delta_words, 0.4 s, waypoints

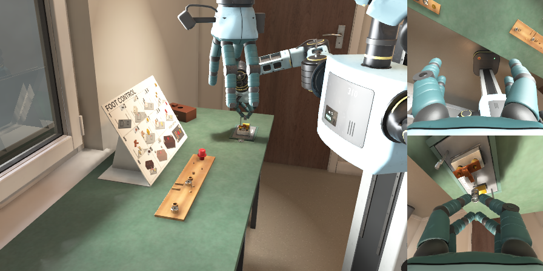R 203 525 1499, 25 91 32, -80 1 59, 9, tips 19 -12 131, 19 13 132, -19 7 129, -19 -7 129. L 51 165 601, 0 100 0, -20 0 98, 112, tips 19 66 131, 19 -66 131, -19 -66 131, -19 66 131. Base. Camera 617, 1 39 92, 100 -2 0

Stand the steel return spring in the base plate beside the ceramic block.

R right 2 down 10 away 6 ccw 2 close 9t500506498i500491497m500499500r500501500 L right 0 B500500500
